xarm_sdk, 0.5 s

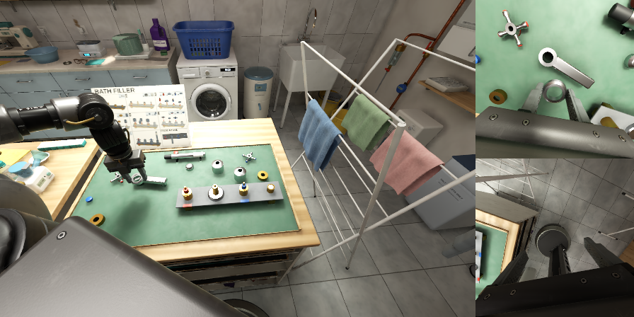R 340 -299 326, 0 0 -100, -42 -91 0, 110. L 353 557 101, 0 0 -100, 61 -79 0, 45. Base. Camera 123 34 652, 63 29 -72, 42 -91 0
right.set_servo_cartesian([340.0, -299.2, 326.1, 179.9, 0.2, -25.1])
right.set_gripper_position(850)
left.set_servo_cartesian([353.2, 557.2, 101.1, -179.8, -0.1, 37.5])
left.set_gripper_position(345)
base.move(0.0, 0.0, 0.0)

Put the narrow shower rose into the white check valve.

right.set_servo_cartesian([340.2, -299.4, 326.0, 179.9, 0.2, -25.1])
left.set_servo_cartesian([418.7, 450.0, 125.9, -180.0, 0.0, 37.5])
left.set_gripper_position(268)
